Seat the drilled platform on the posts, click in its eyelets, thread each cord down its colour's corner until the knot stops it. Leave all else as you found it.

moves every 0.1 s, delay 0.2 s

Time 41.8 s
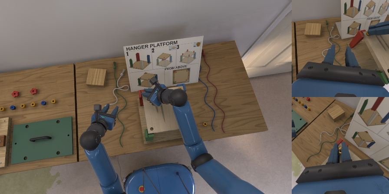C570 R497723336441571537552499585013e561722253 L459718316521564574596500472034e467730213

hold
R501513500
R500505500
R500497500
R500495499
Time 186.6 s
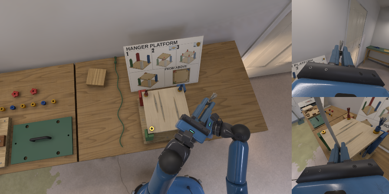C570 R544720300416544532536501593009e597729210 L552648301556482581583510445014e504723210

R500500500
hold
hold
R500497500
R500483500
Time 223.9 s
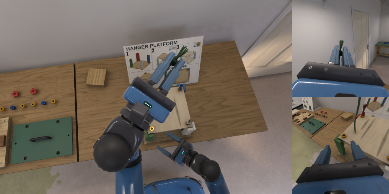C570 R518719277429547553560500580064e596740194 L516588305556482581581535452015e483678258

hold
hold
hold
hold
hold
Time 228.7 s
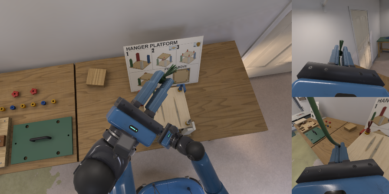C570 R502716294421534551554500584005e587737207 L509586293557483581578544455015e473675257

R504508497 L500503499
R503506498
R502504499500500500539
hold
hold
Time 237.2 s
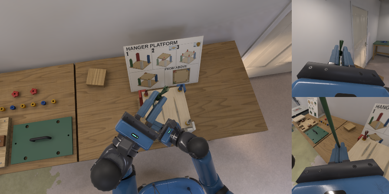C570 R501701294425544549554500584005e578732219 L509613293556483581581531450015e477703243

R500520500 L500521500498501497500
R500532500 L500533500496502494500
R500540500 L499540500495502492500
R500535499 L499534500496501494500
R501524499500501500520 L499523500497501496500
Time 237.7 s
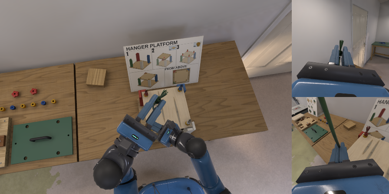C570 R501710294425544549554500584005e581734215 L509622294557483581582525448015e478711236

R501513499 L500512500
R500504500
hold
hold
hold
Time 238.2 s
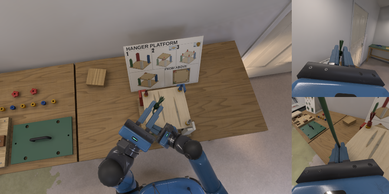C570 R501722294425544549555500584012e585737209 L509633293557483580582517446015e480721226

hold
hold
hold
hold
R500483500500499501500 L500499500500499500500
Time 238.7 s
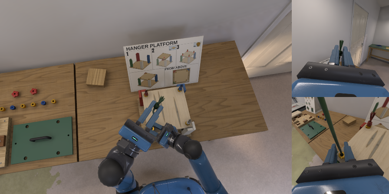C570 R501722294425544549555500584025e585736209 L509633294557483581582517446015e480721226

R500467499 L499499500500499501500
R500462499
R500465500
R500479500
R500493500
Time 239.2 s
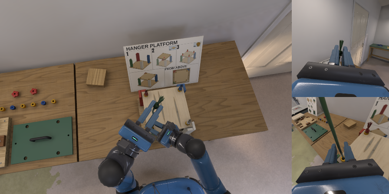C570 R502712294424543549554500584025e582735214 L508633294556483581583518447015e480720227

hold
R500500499500500500475
hold
R500500500
hold
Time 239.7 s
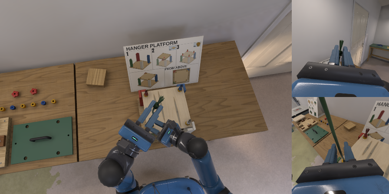C570 R501705294424544549554500584025e580733217 L508633294556483581583518446015e480720227

hold
hold
R500501500 L501501500500500499500
R500507500 L500508500499500497500
R500516499 L499517500497501495500
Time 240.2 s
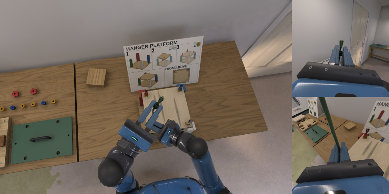C570 R501705294424543549554500584009e580733217 L508633294556483581583518446015e480720227

R500526499 L499527500495502493500
R500533500 L499534500494502492500
R500529500 L499529500495501493500
R501520499500500500516 L499519500497501496500
R501510499 L500509500499501498500
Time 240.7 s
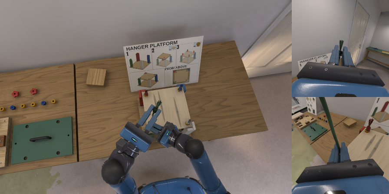C570 R501718294424544549554500584009e584736212 L508646294556483581583503444015e482728215

R500503500
hold
R500497500
R500483500
R500469500
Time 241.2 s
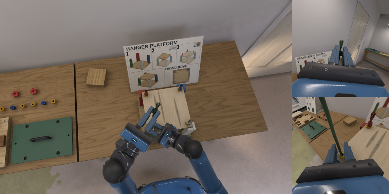C570 R501721294424544548554500584025e585737209 L508650294556483581582500443015e483731210

R500463500
R500465500
R500478500
hold
hold
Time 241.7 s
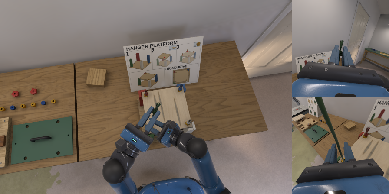C570 R501705294424543549554500584025e580734216 L508650294556483581582500443015e483731210

R500500499500500500475
hold
R500500500
hold
hold
hold
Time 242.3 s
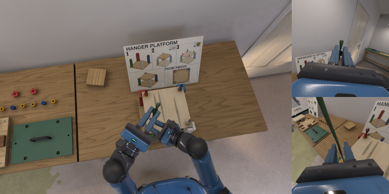C570 R501705294424544549554500584024e580733217 L508650294556483581582500443015e483731210

R500501500 L500501500
R500507500 L500508500
R500516500 L500517500
R500526499 L500527499
R500533499 L500534499
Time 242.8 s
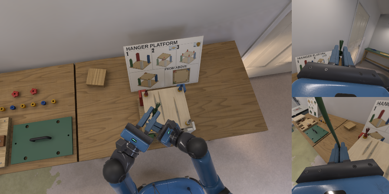C570 R501706294424544548554500584007e580734217 L508651294556483581582500443015e484731209

R500529499 L500529499
R501520499500500500518 L500518500
R501510500 L500509500500500500500
R500503501
hold
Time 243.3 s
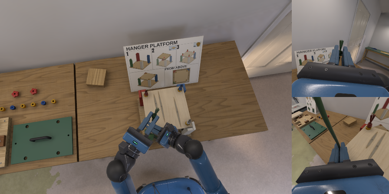C570 R501720294424544549554500584007e585736210 L508665294556482581582500443015e487736196

hold
hold
R500497499
R500483500
R500469500
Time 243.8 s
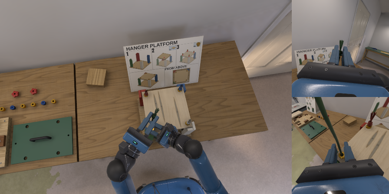C570 R501721294424544548554500584025e585736209 L508666294556482581582500443015e487737195

R500463500
R500465500 L500500500
R500478500
hold
hold
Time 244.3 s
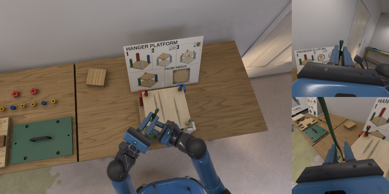C570 R501706294424544548554500584025e580734217 L508666294556482581582500443015e487737195

R501500500500500500475
hold
hold
hold
hold
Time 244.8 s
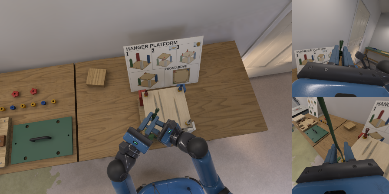C570 R502705294424544548554500584025e580733218 L508666294556482581582500443015e487737195

hold
hold
hold
R500501500 L500501500
R499508500 L500508500
R499516500 L500517500501500499500
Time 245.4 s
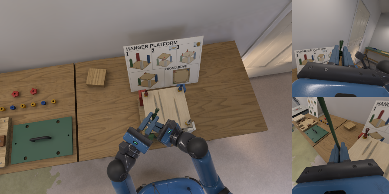C570 R502705294424544548554500584008e580733218 L508666294556482581582500443015e487737195

R500526499 L500528499
R500533499 L500534499501500499500
R500529499 L500528499
R501520499500500500517 L500519500
R501510500 L500509500
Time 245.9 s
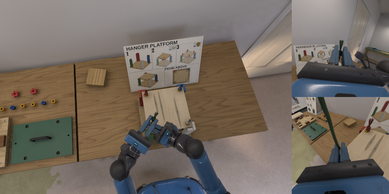C570 R501718294424544548554500584008e583736212 L507680294556480581582500443015e489739185

L500502500
hold
R500497500
R500483500
R500469500
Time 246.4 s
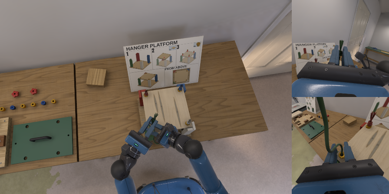C570 R502721294424544548554500584025e585736209 L507683294556480581582500443015e490739182

R500463500
R500465500
R500478500
hold
hold
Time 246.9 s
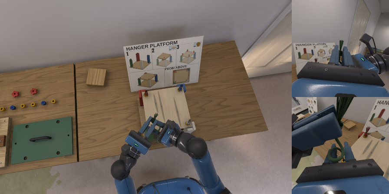C570 R502706294424544548554500584025e580734217 L507683294556480581582500443015e490739182

R500500499500500500475
hold
R500500500
L500500500
hold
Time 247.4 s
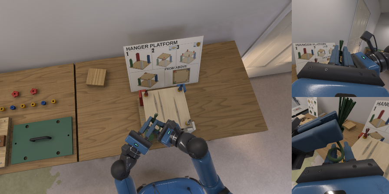C570 R501705294424544548554500584018e579733218 L508683294556480581582500443015e490739182

hold
R500501500 L500501500
R500507500 L500508500
R500516500 L500517500501500500500
R500526500 L500528499
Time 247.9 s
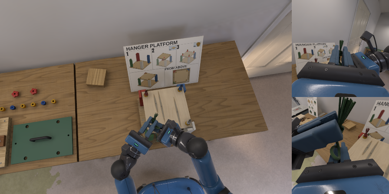C570 R501705294424544548554500584009e580733217 L507684294556480581582500443015e490739182

R500533499 L500534499501500499500
R500529499 L500528499501500499500
R500520499500500500516 L500518499
R500510500 L500509500
R500503500
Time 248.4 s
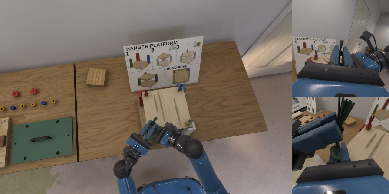C570 R501720294424544548554500584009e584736211 L507698294556478580582500443015e492740174

L500500500
hold
hold
hold
hold
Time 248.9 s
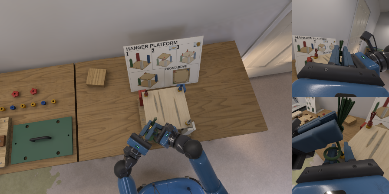C570 R501721294424544548554500584025e585736209 L507700294556478580582500443015e492740173

R506499497499500500515 L500502500
R514497492499500498500 L500504500
R524494485498500496500 L501507500501500499500
R533491479496500495500 L501511500
R537489476496500495500 L500515500
R535488477497500495500 L500516500501500500500
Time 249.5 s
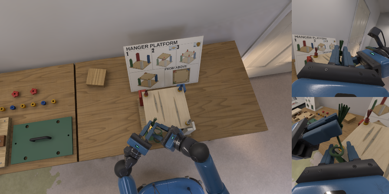C570 R509719289426548547554500584040e587737207 L507703294556477580582500443015e492740173

R526490483498500496500 L500517500
R516493490499500497500 L500517500
R507497495 L499515500501500499500
L499513499
L500509499
